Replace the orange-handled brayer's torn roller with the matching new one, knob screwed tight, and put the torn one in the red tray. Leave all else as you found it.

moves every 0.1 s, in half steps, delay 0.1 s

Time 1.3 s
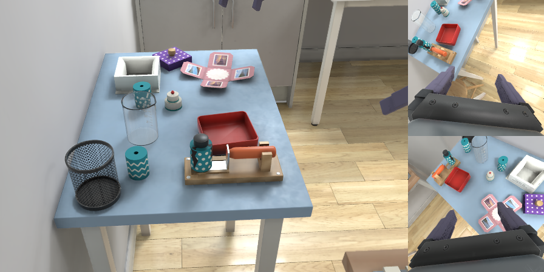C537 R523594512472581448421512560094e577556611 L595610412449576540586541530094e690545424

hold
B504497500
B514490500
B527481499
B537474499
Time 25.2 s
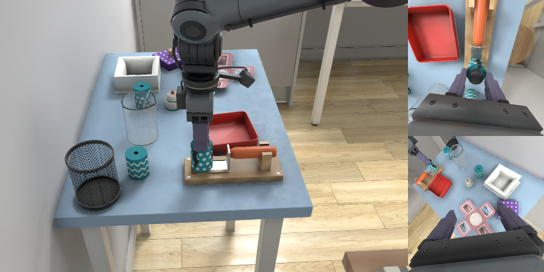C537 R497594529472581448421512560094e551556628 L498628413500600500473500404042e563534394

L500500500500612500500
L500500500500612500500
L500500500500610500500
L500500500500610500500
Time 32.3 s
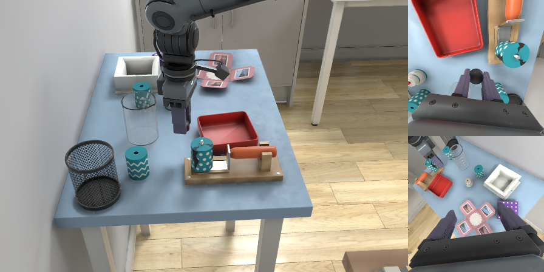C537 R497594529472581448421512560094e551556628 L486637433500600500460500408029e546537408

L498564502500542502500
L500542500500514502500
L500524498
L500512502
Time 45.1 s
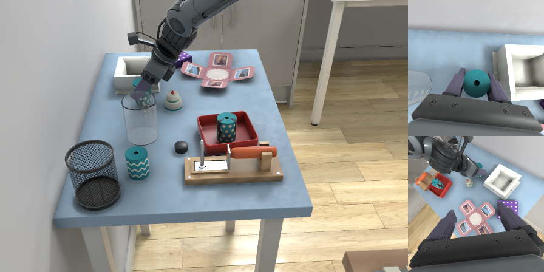C537 R497593529472581448421512560094e551556628 L454638483444582508513500599049e533537425

L517414465500484496500
L528424445500484498500
L540440427500482498500
L544452419500480498500
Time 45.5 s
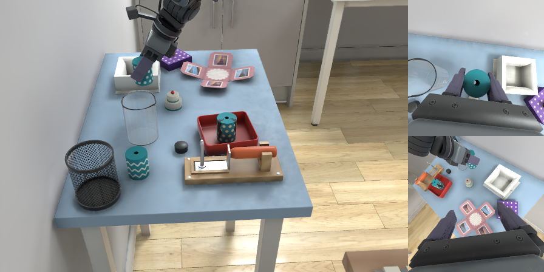C537 R497593529472580448421512560094e551556628 L459620474444583501501499600049e537529411

L545464413500480498500
L549472410498478498500
L551478410498478500500
L549484410500480500500
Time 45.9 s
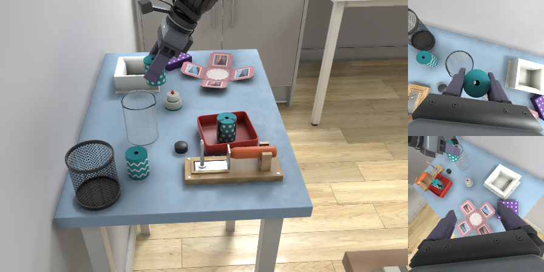C537 R497593529472580448421512560094e551556628 L470612455446583492485500599049e549524398

L549490408500480500500
L549494408500480500500
L551500408500480500500
L551504408498482502500e561470464
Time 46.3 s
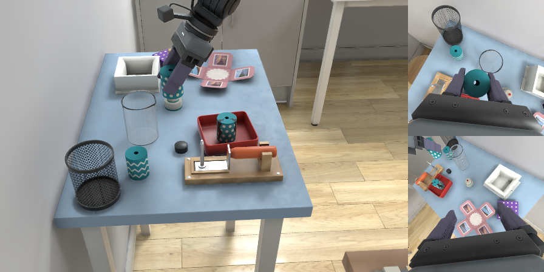C537 R497593529472581448421512560094e551556628 L481610434448583483469500595049e563518388

L551514410498484502500e559470468
L547524417500486502500
L536540435500488502500
L523546459498492502500
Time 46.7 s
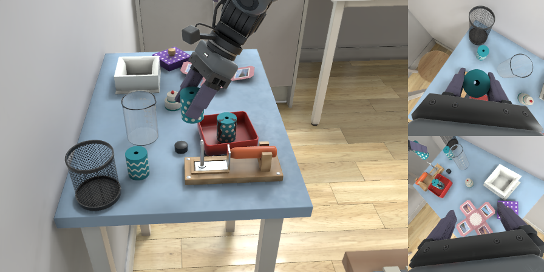C537 R497594529472581448421512560094e551556628 L492614415449583476458500591049e574514382

L511532482
hold
hold
hold
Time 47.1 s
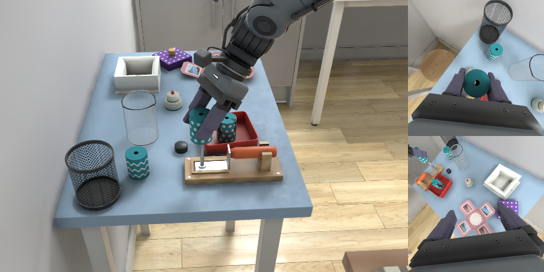C537 R497593529472581448421512560094e551556628 L494620411449582475456500590049e574515383

hold
hold
hold
L498500502
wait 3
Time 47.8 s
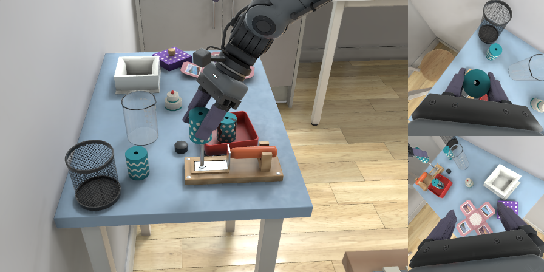C537 R497594529472581448421512560094e551556628 L494619412449582475456500590049e574515383

L500510498
L502522498
L502532500
L502542502
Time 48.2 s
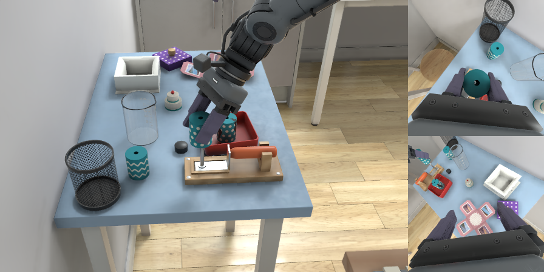C537 R497594529472581448421512560094e551556628 L494624412449582475456500590049e573517384

L500554500
L500558500
L502550500
L500536500
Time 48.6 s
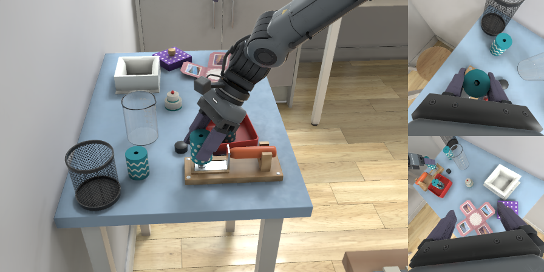C537 R497594529472581448421512560094e551556628 L494636412449582475456500590049e570524387

L500522500
L500510500500500500517
hold
hold
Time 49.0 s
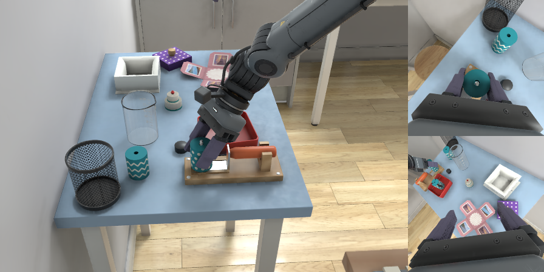C537 R497593529472581448421512560094e551556628 L494639412449582475456500590049e569526388

hold
hold
hold
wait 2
L500464500
